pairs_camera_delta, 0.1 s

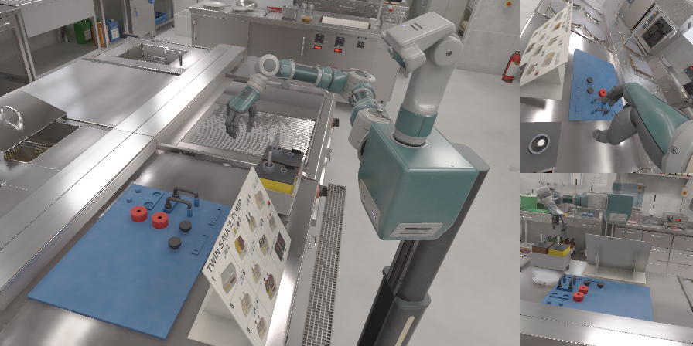R -61 -140 1250, -12 84 52, -67 32 -67, 59, tips 15 10 125, 24 84 125, 6 84 125, -10 40 66, -21 39 59. Base. Camera 892, 8 -82 -57

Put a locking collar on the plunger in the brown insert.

position x=-48 y=+20 z=-23 rotation rx=+0.2 ry=+4.8 rz=+3.3 grip=+1 thumb thumb_x=+0 thumb_y=+0 thumb_z=+0 index index_x=+0 index_y=+0 index_z=+0 middle middle_x=+0 middle_y=+0 middle_z=+0 ring ring_x=+0 ring_y=+0 ring_z=+0 little little_x=+0 little_y=+0 little_z=+0 | base forward=+0 left=+0 turn_left=+0.0
